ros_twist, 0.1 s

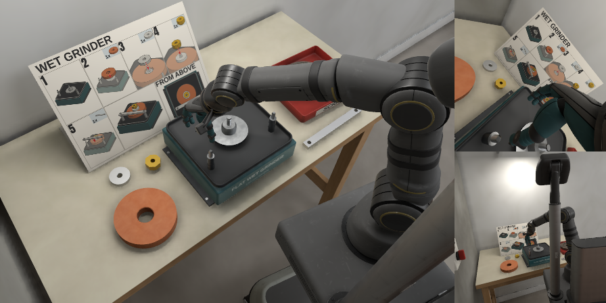R 414 273 167, -10 -4 -99, 94 32 -11, 66, tips 12 0 104, 20 79 105, 6 79 105. Base. Camera -126 464 881, 52 -25 -81, -42 -91 2

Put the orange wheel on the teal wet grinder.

twist: {linear: {x: -0.119, y: 0.185, z: -0.073}, angular: {x: 0.06, y: -0.20, z: -0.27}}
gripper: {position: 0.066}
thumb: {thumb_x: 0.000, thumb_y: 0.000, thumb_z: 0.000}
index: {index_x: 0.000, index_y: 0.000, index_z: 0.000}
middle: {middle_x: 0.000, middle_y: 0.000, middle_z: 0.000}
cmd_vel: {linear: {x: 0.000, y: 0.000}, angular: {z: 0.00}}
